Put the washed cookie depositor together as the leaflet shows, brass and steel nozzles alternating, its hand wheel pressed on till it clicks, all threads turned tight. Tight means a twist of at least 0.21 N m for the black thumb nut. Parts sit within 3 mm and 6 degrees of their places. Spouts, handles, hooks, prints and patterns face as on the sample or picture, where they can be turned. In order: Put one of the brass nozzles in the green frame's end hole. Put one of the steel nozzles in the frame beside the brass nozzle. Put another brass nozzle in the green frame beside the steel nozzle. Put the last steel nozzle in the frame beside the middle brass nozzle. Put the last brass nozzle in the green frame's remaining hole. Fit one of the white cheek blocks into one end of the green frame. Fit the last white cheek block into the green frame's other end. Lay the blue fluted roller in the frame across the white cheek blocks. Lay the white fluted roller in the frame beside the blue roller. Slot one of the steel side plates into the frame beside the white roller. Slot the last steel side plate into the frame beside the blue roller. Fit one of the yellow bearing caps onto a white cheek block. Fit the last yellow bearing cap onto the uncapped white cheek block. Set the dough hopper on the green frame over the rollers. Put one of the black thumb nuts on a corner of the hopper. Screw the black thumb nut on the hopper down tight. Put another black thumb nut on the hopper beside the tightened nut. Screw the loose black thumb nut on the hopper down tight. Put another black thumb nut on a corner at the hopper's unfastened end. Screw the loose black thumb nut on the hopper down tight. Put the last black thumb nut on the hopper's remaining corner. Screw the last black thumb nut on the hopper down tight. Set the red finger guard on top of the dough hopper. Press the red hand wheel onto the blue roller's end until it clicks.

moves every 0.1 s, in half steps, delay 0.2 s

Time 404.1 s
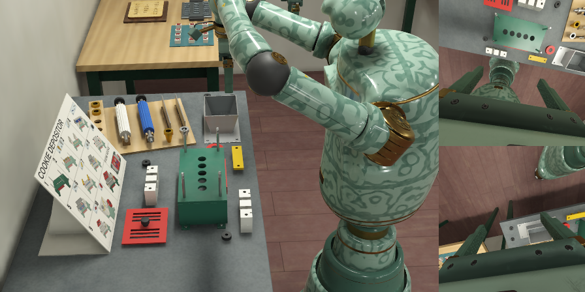C534 R557701736500600500501500400110e516664679 L501682599500600501498499600110e521644531

hold
R503498501
R507492503502498496500
R515480507504494492500e502504506 L502498499
R524468510507490488500e500508510
R535456512510488483500e501506512
R542442512513484477500e502506511
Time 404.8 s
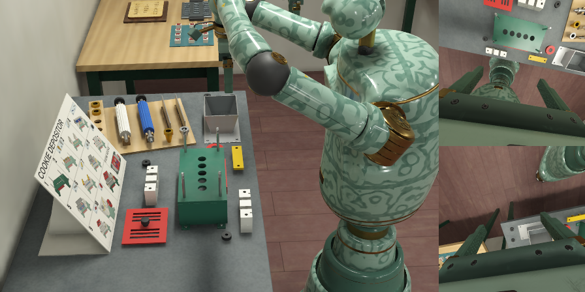C534 R558699737503600502503502400110e516664680 L501683599500600501498499600110e521644531

R547426512513480469500e503512515
R551412507511478463500e502518518
R552398501511478456500e505518521
R549384491509478450500e505520521
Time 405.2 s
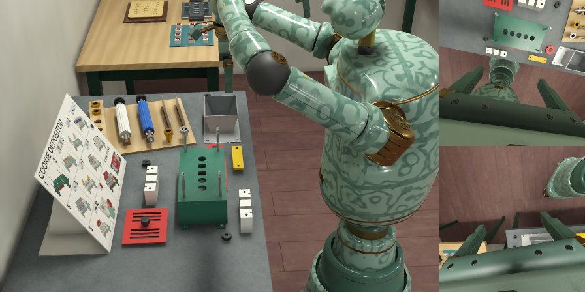C534 R566687739519598512516509402110e517666682 L501682599500600501498499600110e521644531

R544370475507480442500e506522523
R531362460503484437500e508524526
R515356444497488432500e508526526
R496356427492494428500e509522523
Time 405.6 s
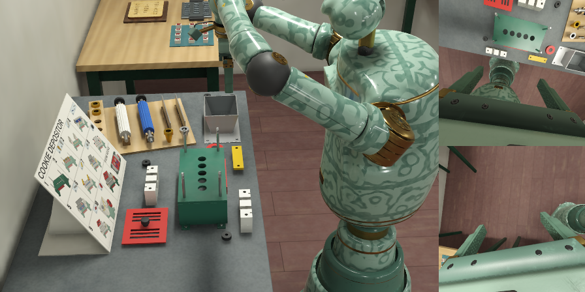C534 R577662737549584524535506406110e518669687 L501682599500600501498499600110e521644531

R476362415491502431500e512524528
R458376407499512438500e515518529
R444396410508520448500e519512531
R432414415517524457500e523500533
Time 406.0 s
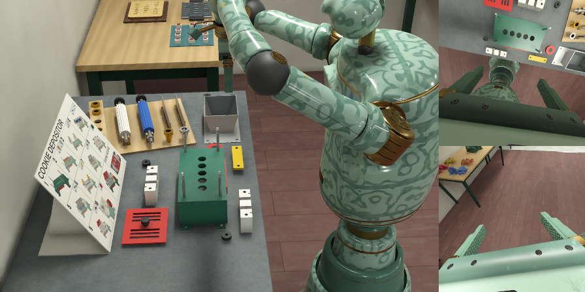C534 R577635725579555526539487409110e520674692 L501682599500600501498499600110e521644531

R425434423521528459500e524498535
R418450430522530461500e526498535
R412468439521530459500e526500535
R411484447519530460500e528502534
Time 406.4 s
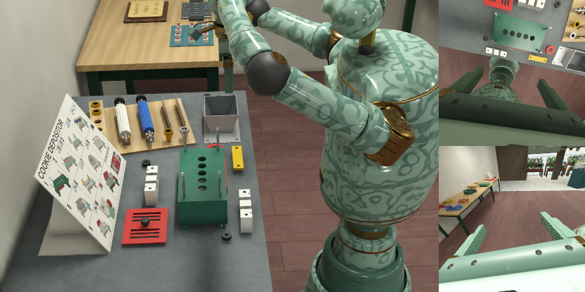C534 R562613704598517513515485402110e524674698 L501682599500600501498499600110e521644531

R411498459518532463500e530500533
R415510471517532464500e524504527
R417520482515530465500e522504526
R423526490515528468500e527504525
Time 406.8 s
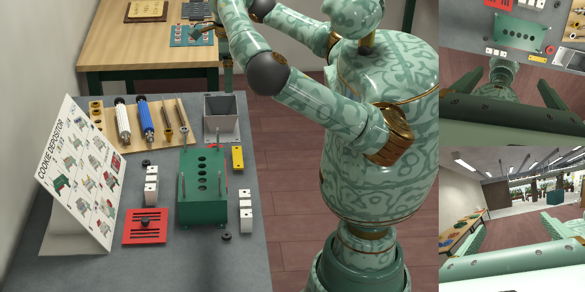C534 R542609692599488491490499400110e530675705 L501682599500600501498499600110e521644531

R434530499514526471500e526504524
R443530505512524475500e522504519
R452530508509522477500e516506516
R460528508508518480500e516508513
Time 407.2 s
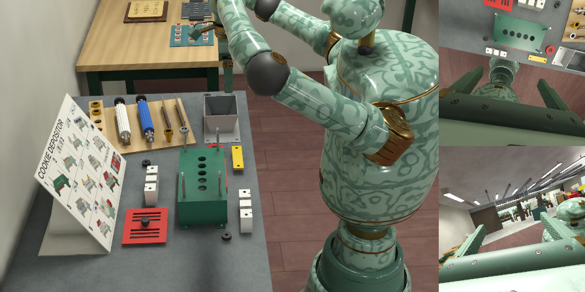C534 R525614689589467468471515405110e535676710 L501682599500600501498499600110e521644531

R470524509507514485500e511502509
R478518507505512489500
R487512506504508492500
R495506503502504496500
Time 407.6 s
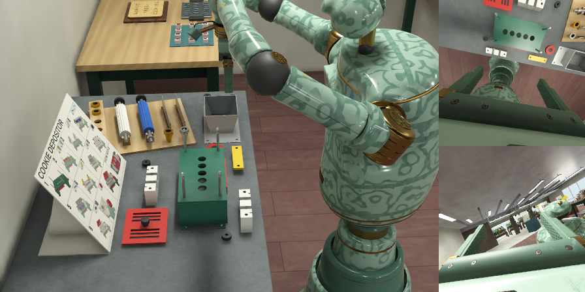C534 R516621691578457454461525411110e538677713 L501682599500600501498499600110e521644531

hold
hold
hold
hold
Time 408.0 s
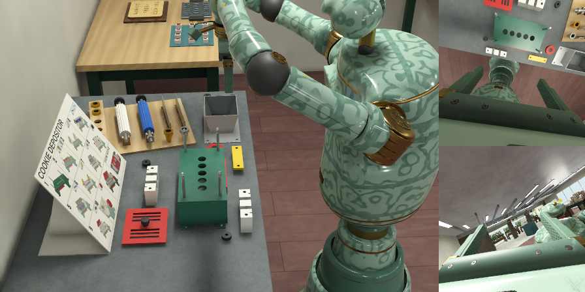C534 R514623692574455450459528413110e539677714 L501682599500600501498499600110e521644531

R502498499
R503498498
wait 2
R502498499
hold
R501500497502500499500
R496506483509502499500
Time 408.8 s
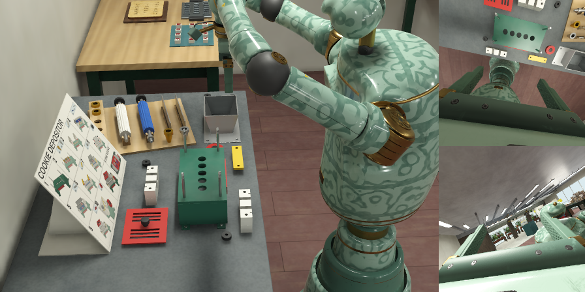C534 R514622692574455450459528413110e539677714 L501682599500600501498499600110e521644531

R485518457521506498500
R473536424537510497500
R462562395555516496500
R453592377570520496500e488488489
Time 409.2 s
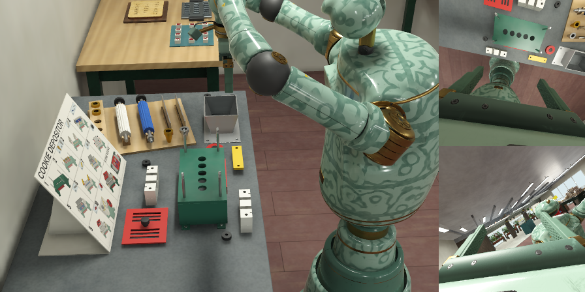C534 R511625686572460443457538418110e539677714 L501682599500600501498499600110e521644531

R445622373584524499500e488484486
R439652382594526503500e479484480
R432678404602528511500e480486477
R428692438606530517500e481484479
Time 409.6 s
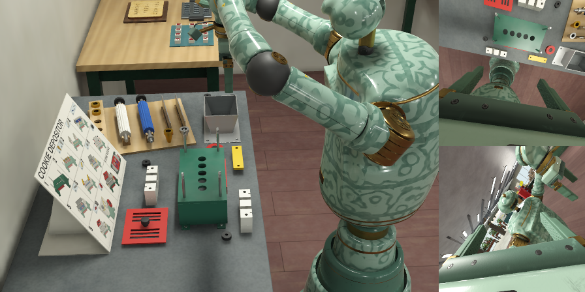C534 R502643663563490423449570450110e536675711 L501682599500600501498499600110e521644531

R425690476606528524500
R423674511602526532500
R422646539595522537500
R423614557586516538500
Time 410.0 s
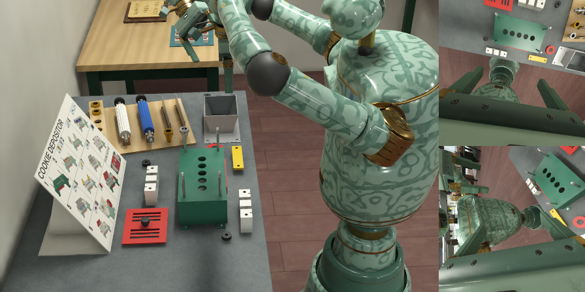C534 R487683649544556430437575521110e531672706 L501683599500600501498499600110e521644531

R426580562575510539500
R436552558561506536500
R449530547546504529500
R465514534531502520500
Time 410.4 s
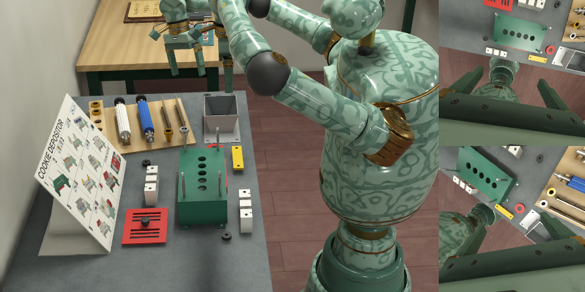C534 R469710661513597481427522565110e528669701 L501682599500600501498499600110e521644531

R482506517515500511500
R495500506506500505500
hold
hold
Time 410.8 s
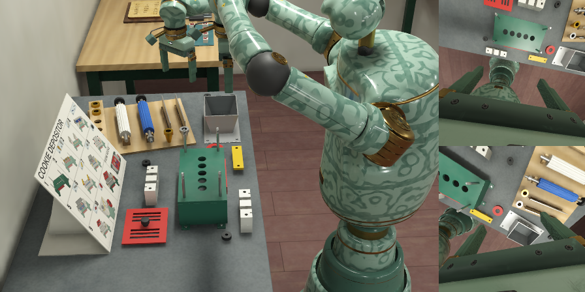C534 R462713667500600499427501568110e527667700 L501682599500600501498499600110e521644531

hold
R494526502500500500460 L510506469
R486554507500500500460 L520512433e498510429
R478580510500500500460 L527518402e503516398
R470596513500500500478 L532522384e516516385
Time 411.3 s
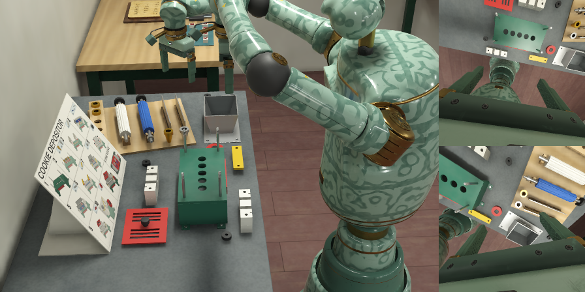C534 R462715668500600500427500568092e527668700 L502683597500600501498499600110e521644528

R470604516 L536524379e529520379
R471606518 L536524376e545514382
R471606518 L536524376e565504386
R472600516 L538522375e580502390
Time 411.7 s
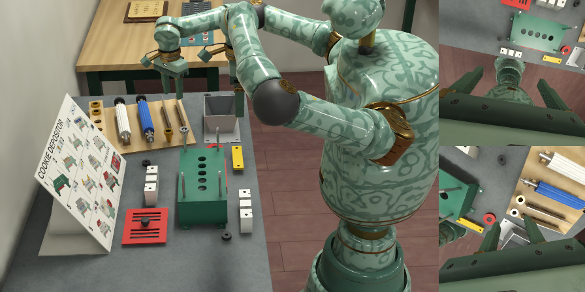C534 R456735670501600500427501568048e523678698 L508688573499600501498499600110e524648504

R482582510 L538522375e589510396
R491562504 L536524376e597516405
R497534502 L536524376e606522413
L536522376e610532423
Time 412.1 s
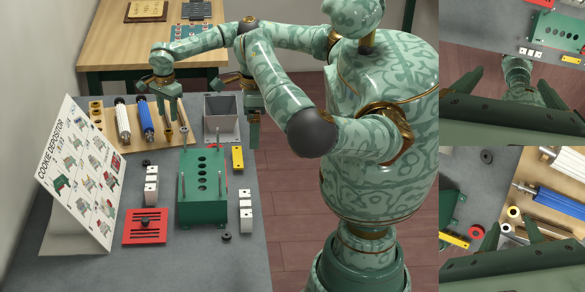C534 R450754673501600500427501568048e519690692 L515692550499600501498499600110e541650479

L536522376e611538436
L534522380498500497500e608542448
L528520403e583544462
L516512445497502499500e545528481
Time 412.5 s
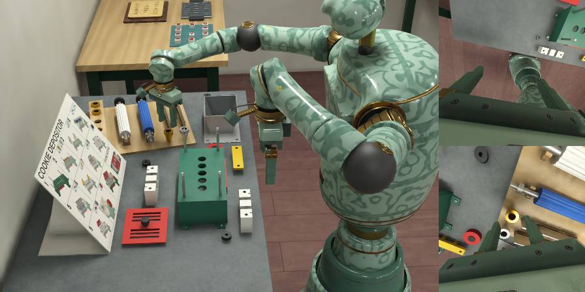C534 R449761674500600500427500568048e519693691 L523698520499600501498499600110e565657462

L505504479e515510494
L501500494497500499500
L500500500
hold
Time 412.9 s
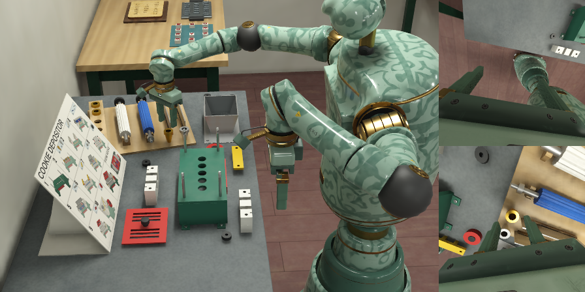C534 R449761674500600500427500568048e519693691 L526701506499600501499499600110e576664456

R502502499
R500522500500502500500
R500544500
R502544499
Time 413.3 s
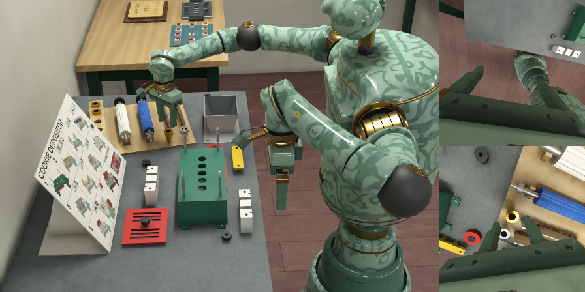C534 R449761674500600500427500568048e519693691 L526701506500600500499500600110e576664457

R501530502
R501514502
hold
R502500499
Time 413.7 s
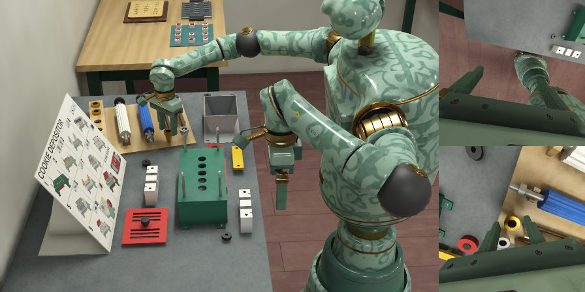C534 R449769674500600500427500569048e518697689 L526701506500600500499500600110e576664457

hold
R501500502500500500472
hold
R502498499
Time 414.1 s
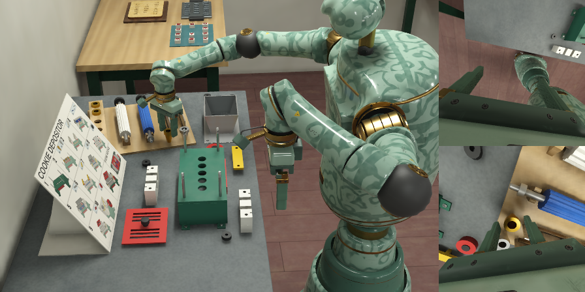C534 R449770674500600500427500568048e518698689 L526701506500600500499500600110e576664457

hold
R500494500
R500472500
R500444500
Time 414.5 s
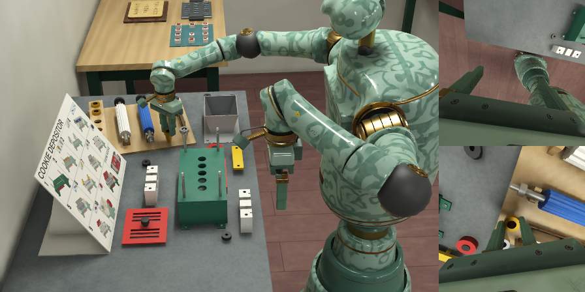C534 R449770674500600500427500568029e518698689 L526701506500600500499500600110e576664457

R502426499
R502420492500496500500
R498422462500490500500
R497430432500484500500
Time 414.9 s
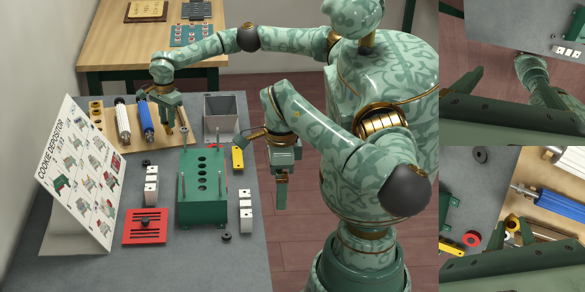C534 R449760674500600500427500569029e519692692 L526701506500600500499500600110e576664457

R498454405500480500500
R499478392500476500500
R501492385500474500500
R504492386500474500500
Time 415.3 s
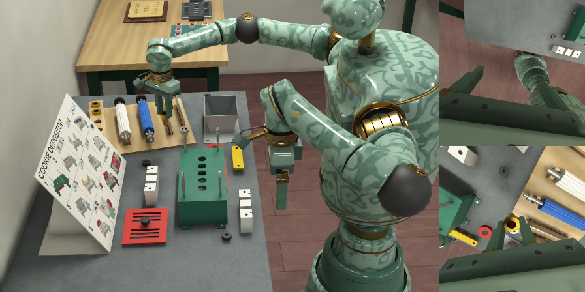C534 R449746660500600500420500560029e517684688 L526701506500600500499500600110e576664457

R511492386500474500500
R521492386498472501500e483506446
R532492391497470499500e487504453
R543492396499472498500
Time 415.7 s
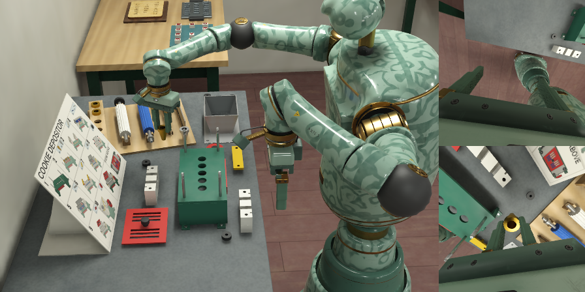C534 R450744635500600501410500543029e511683674 L526701506500600500499500600110e576664457

R552490399500472500500
R559490402500472500500
R567490406498474501500
R572492410497476499500
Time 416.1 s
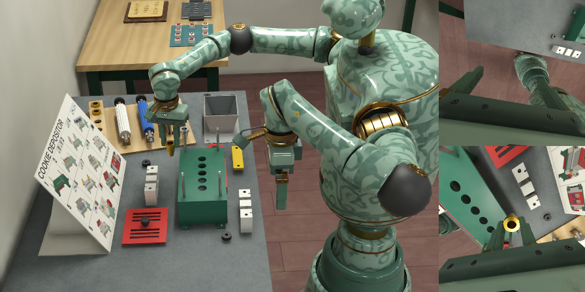C534 R459743612500600501403500523029e509683665 L526701506500600500499500600110e576664457

R572498414499478498500
R568506419499482498500
R548528446500486500500
R524544474500492500500
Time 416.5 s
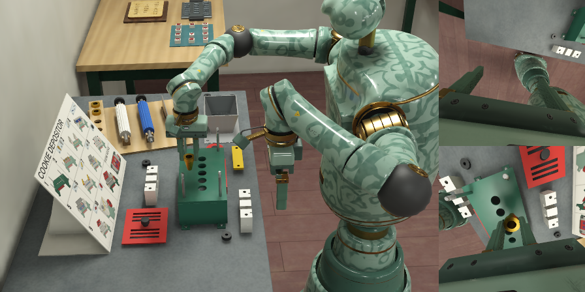C534 R474742592500600500400500504029e508682656 L526701506500600500499500600110e576664457

R507532493
hold
hold
hold
